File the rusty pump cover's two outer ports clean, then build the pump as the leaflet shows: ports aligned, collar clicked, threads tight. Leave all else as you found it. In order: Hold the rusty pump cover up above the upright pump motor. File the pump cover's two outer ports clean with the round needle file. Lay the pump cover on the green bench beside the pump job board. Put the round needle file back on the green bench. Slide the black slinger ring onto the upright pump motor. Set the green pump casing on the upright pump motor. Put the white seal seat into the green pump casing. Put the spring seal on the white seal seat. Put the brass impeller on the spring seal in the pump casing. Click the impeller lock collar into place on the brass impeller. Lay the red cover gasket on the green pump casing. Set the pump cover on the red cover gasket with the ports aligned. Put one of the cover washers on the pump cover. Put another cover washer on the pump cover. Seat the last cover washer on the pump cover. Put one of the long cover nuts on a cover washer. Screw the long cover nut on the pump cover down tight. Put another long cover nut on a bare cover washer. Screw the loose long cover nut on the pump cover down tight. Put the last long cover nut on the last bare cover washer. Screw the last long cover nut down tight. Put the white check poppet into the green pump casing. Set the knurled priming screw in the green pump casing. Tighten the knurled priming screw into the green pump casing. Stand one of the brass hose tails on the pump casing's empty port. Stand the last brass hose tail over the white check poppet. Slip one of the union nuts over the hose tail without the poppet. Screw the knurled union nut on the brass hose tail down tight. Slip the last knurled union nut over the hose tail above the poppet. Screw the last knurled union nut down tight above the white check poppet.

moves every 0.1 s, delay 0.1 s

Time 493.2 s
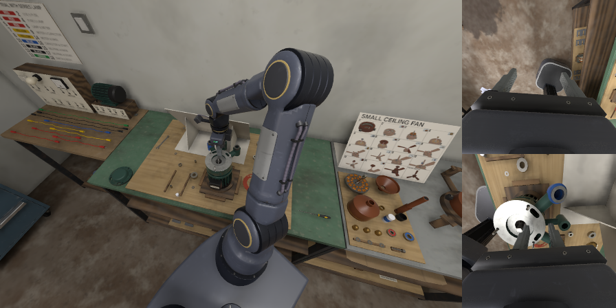C551 R492642372500600499523501597038e532538319 L348620243501600500548499588092e422539238 E454552

R548491493
R554504493
R555513493
R552521493500501499500
R549527493
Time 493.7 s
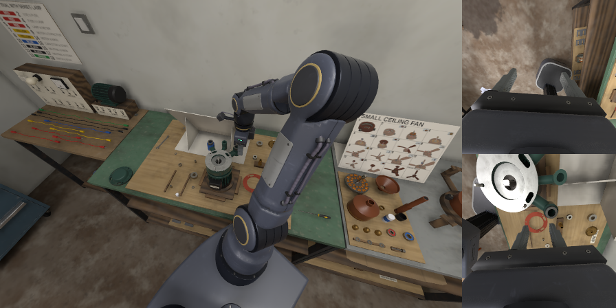C551 R518642369499600499524501597042e538536311 L347620243501600500548499588092e422539238 E454552

R547531493
R546533493
R546534494
R545533494
R545532494501500500500
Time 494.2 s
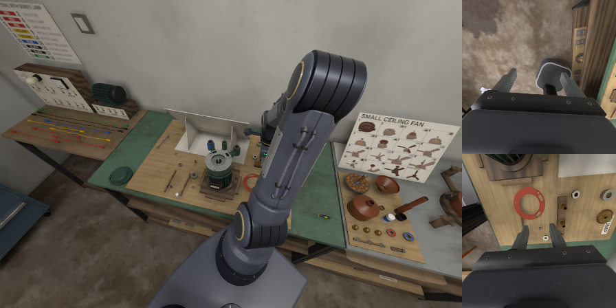C551 R542660366500600499524501597042e538539321 L347620243501600500548499588092e422539238 E454552

R546533493
R544532493
R542531494
R537527495
R528520496
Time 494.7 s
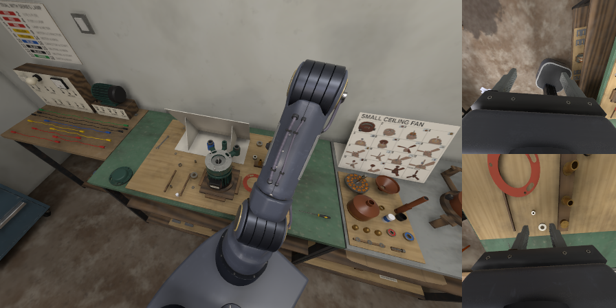C551 R565678363500600499524501597042e546550334 L347620243501600500548499588092e421539238 E454552

R517512497
R508504497
hold
hold
hold
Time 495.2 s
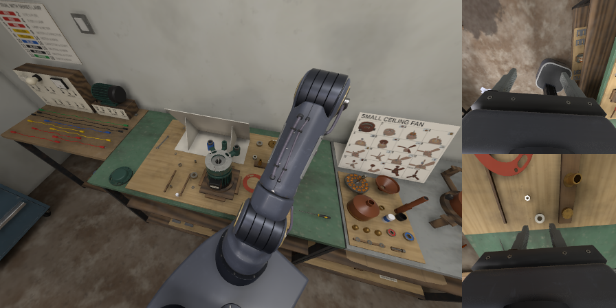C551 R572682362500600500524500597042e549553336 L347620243501600500548499588092e421539238 E454552

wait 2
R500500500
R500500501
hold
R500499499
hold
R500501499
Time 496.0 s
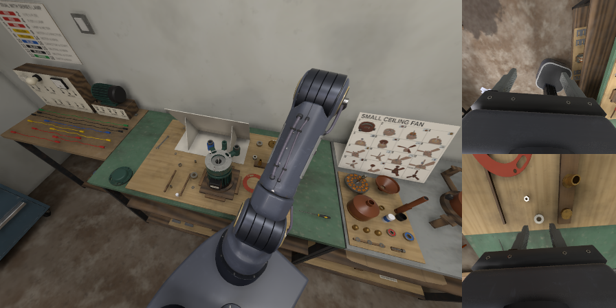C551 R572682362500600500524500597042e549553336 L347620243501600500548499588092e421539238 E454552

R499510499
R498520499
R498523500
R499519500
R500515499
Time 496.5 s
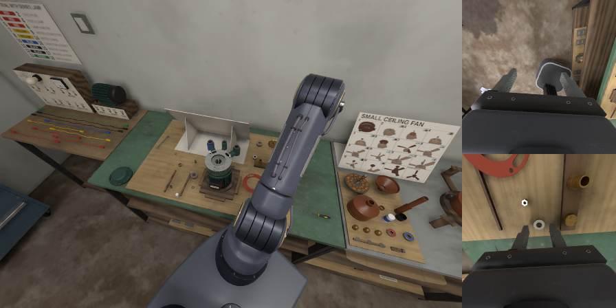C551 R571691362500600500524500597042e552560341 L347620243501600500548499588092e421539238 E454552

R500512498
R500506499
hold
hold
R500499499500501500460
